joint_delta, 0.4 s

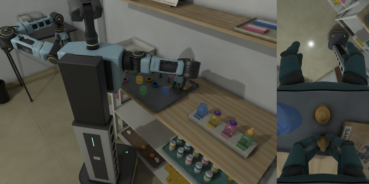R joints 90 97 -115 106 83 -66 43, 339 -492 31, 0 0 -100, 84 -54 0, 11, tips 19 -13 131, 19 14 131, -19 15 131, -19 -13 131. L joints 21 107 -2 129 -66 95 -54, 330 341 289, 0 0 -100, 0 -100 0, 112, tips 19 66 131, 19 -66 131, -19 -66 131, -19 66 131. Torso joints 722. Base. Camera -808 -388 893, 77 13 -62, 17 -99 0

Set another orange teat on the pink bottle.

R533643559490517410341489t500503499i500494498m500494498r500507498 L497501505498502502500500 T499 B500500500
